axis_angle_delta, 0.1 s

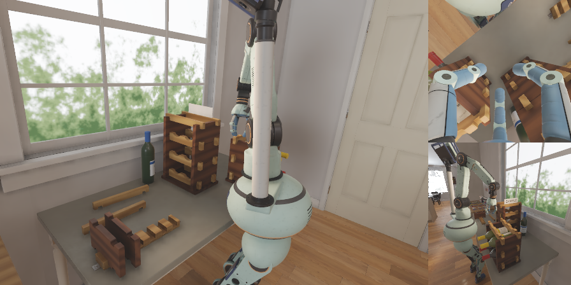R 165 -230 343, -7 29 -95, 98 18 -2, 47, tips 0 -32 147, 27 16 146, -27 16 147. Base. Camera -223 899 663, 40 -87 -30, -90 -44 7

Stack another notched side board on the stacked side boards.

position: 1.9 5.7 -0.5; rotation: -0.17 -0.11 0.98 6.1; gripper: 4.8; thumb: 0.0 0.0 0.0; index: 0.0 0.0 0.0; middle: 0.0 0.0 0.0
